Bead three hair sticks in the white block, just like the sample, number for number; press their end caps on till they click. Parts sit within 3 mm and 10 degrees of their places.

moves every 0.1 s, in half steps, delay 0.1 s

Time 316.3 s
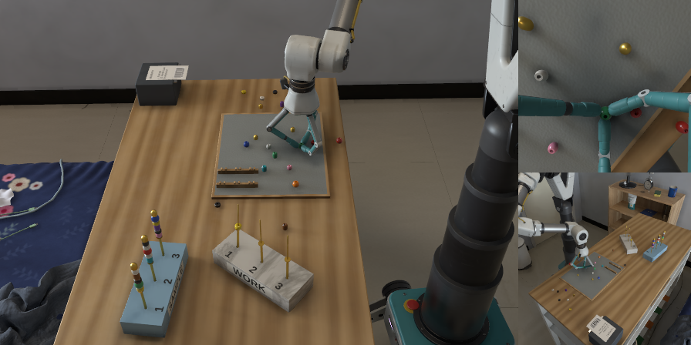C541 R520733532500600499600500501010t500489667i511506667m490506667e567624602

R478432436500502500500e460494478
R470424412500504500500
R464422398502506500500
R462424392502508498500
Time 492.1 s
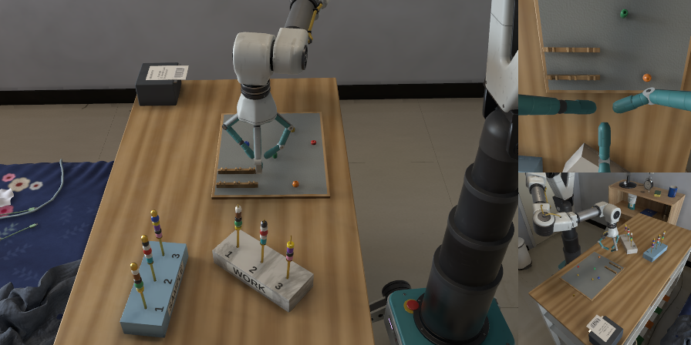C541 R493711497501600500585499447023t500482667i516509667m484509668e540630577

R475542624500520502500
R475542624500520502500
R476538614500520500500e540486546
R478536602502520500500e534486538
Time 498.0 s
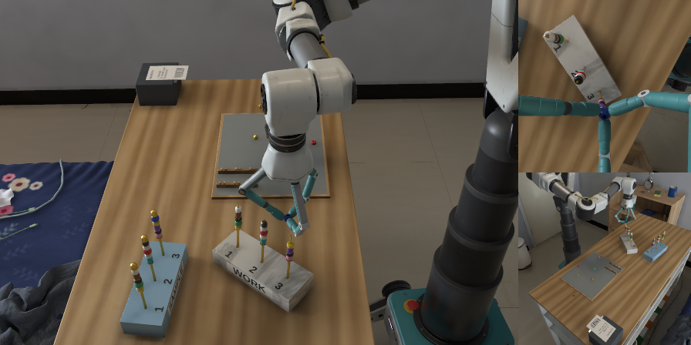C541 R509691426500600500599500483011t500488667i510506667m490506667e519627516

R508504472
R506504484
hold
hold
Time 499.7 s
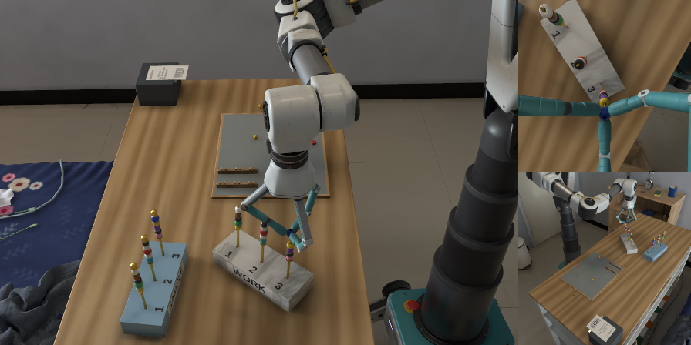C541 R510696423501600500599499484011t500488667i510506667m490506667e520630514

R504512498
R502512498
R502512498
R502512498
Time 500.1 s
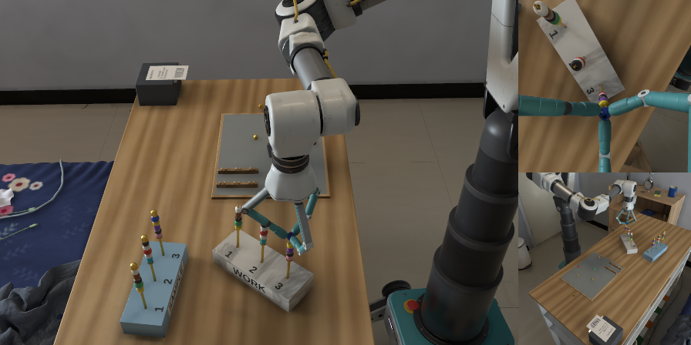C541 R510698423501600500599499484011t500488667i510506667m490506667e521631514

R502510500
hold
hold
hold
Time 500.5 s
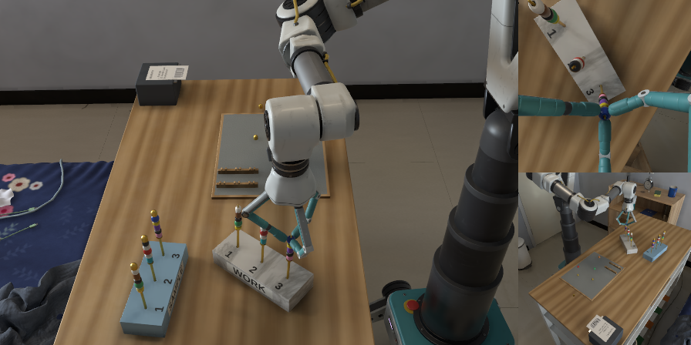C541 R510700423501600500599499484011t500488667i510506667m490506667e521632514

Rt500502499
Rt500501500i499499500m501499500
Rt500499500i501500500m500500501
Ri501501500m499501500
Rt500498500i502501500m498501500
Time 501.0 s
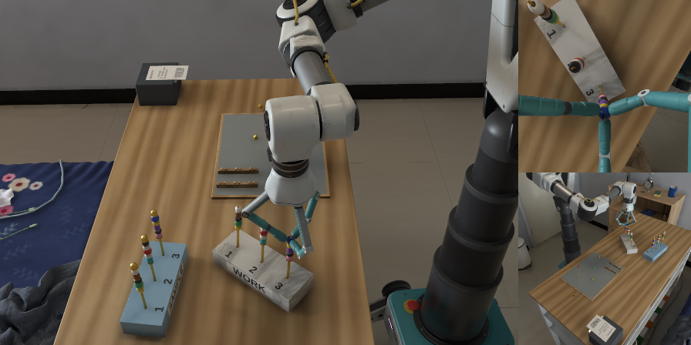C541 R510700423501600500599499484013t500487667i511506667m490506668e521632514

Rt500498500i502502500m498501499
Rt500496500i503502500m497502500
Rt500496500i503502500m496502500
hold
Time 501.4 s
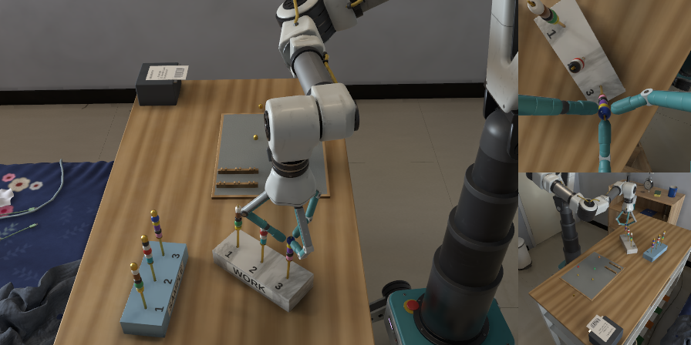C541 R510700423501600500599499484020t500483667i514508667m486508667e521632514

hold
hold
R502480498
R502454500
R500434512
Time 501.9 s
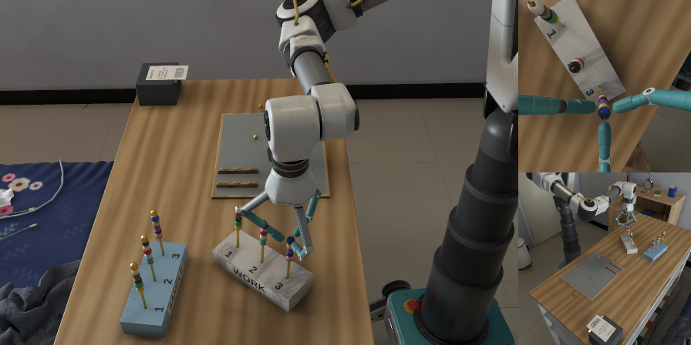C541 R510699423501600500599499484023t500482668i515509667m484509667e521630514

R498430532
R492454564
R486488592e496490592
R482518616
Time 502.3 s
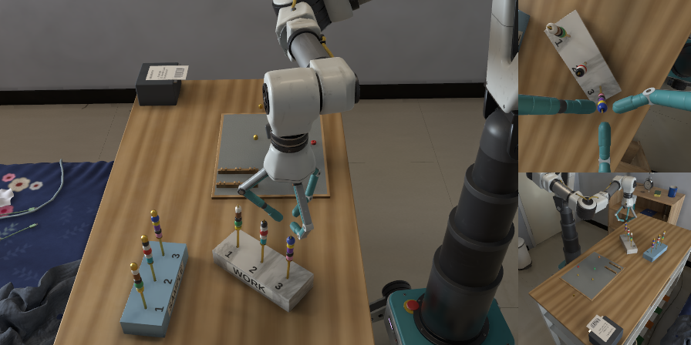C541 R509689430500600500599500484023t500482668i515509667m484509667e519627523

R483534626
R483540626
R483540626
R483542626
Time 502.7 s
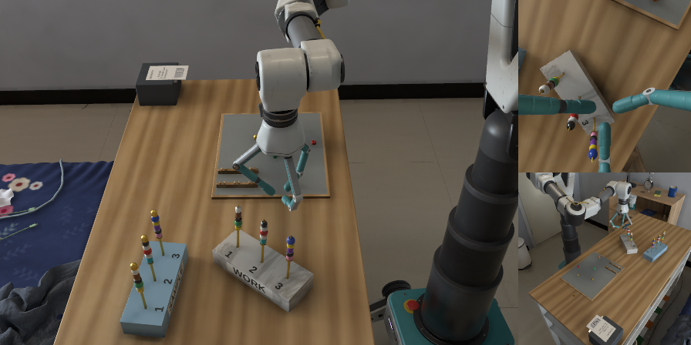C541 R505695452500600500599500484023t500482668i515509667m484509667e522628544

R483540626
R483542626
R483540626
R483542626
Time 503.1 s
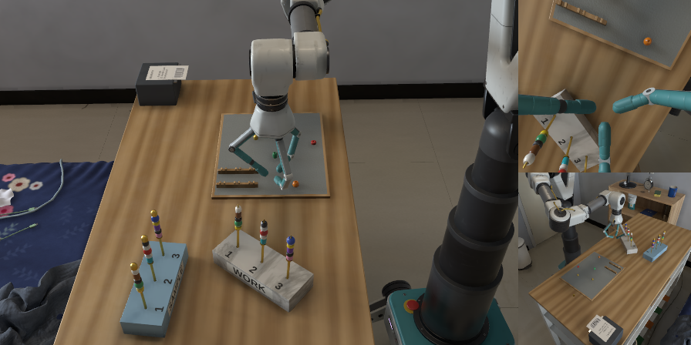C541 R502702474500600500599499484023t500482668i515509667m484509667e530629564

R483540626
R481540626
R481540626
R481540628
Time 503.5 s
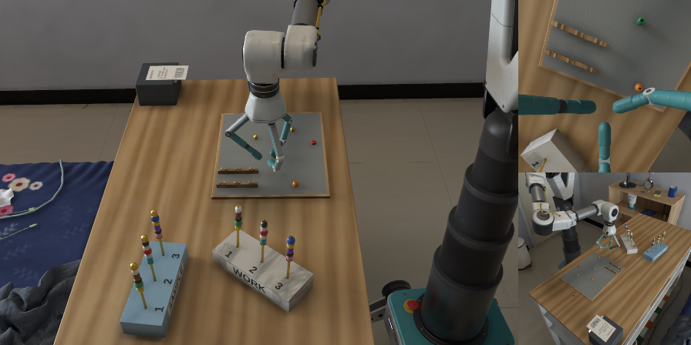C541 R498710496501600500599499484023t500482668i515509667m484509667e540628579

R483540626
R483540626
R483540626e552476558
R482538620
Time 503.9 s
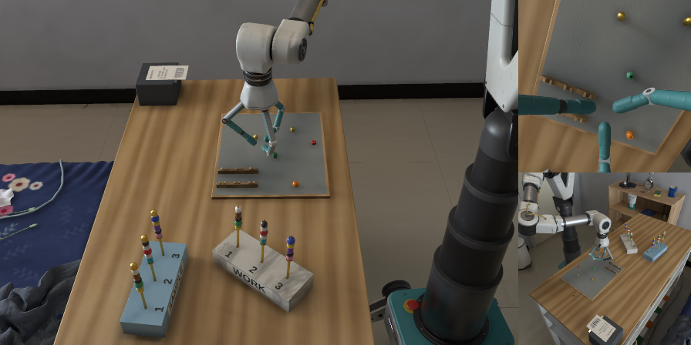C541 R495717518501600500599499484023t500482668i515509667m484509667e550625591

R484536612
R486530592
R490526572
R492524550
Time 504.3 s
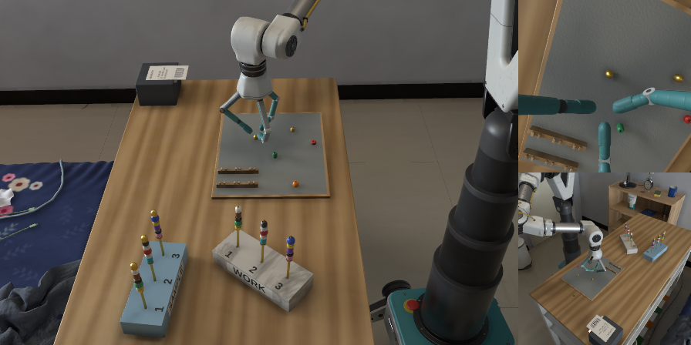C541 R492724537501600500599499484023t500482668i515509667m484509667e556622596

R496526534
R500522520
R500512510
hold
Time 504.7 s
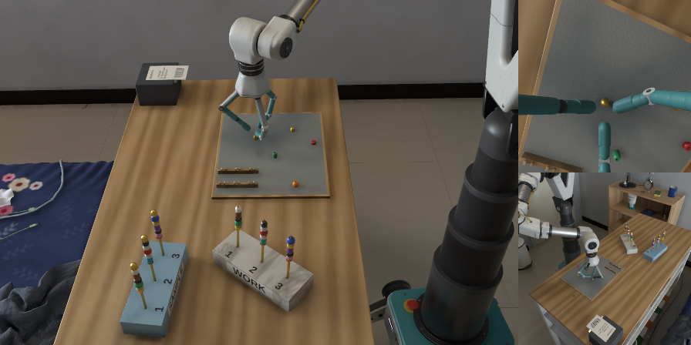C541 R491728544501600500599499484023t500482668i515509667m484509667e558623597

hold
R502498498
hold
R502506496
R504518496
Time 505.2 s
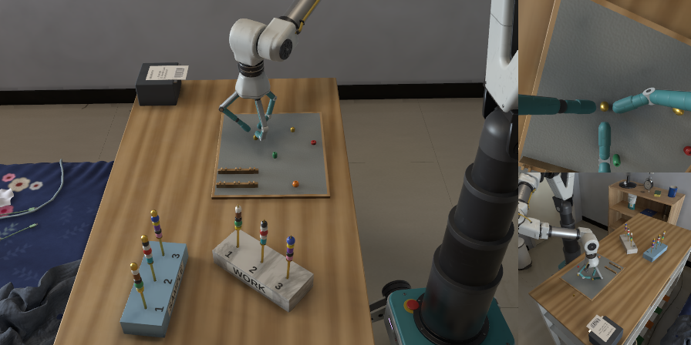C541 R491729544501600500599499484023t500482668i515509667m484509667e558623597

R504526496
R502528496
R502520496
hold
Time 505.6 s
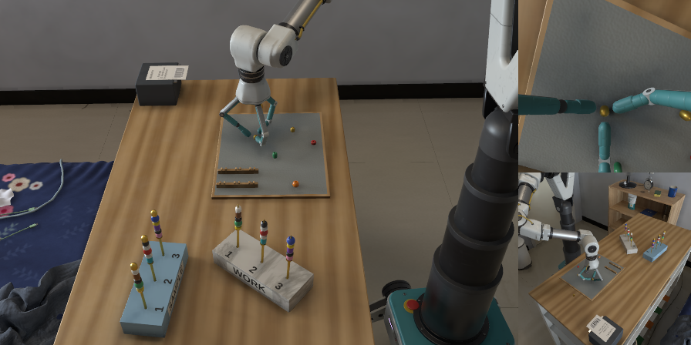C541 R491734543501600500599499484023t500482668i515509667m484509667e557625596

R502502500
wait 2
Rt500501500
Rt500505500i496498500m504498500
hold
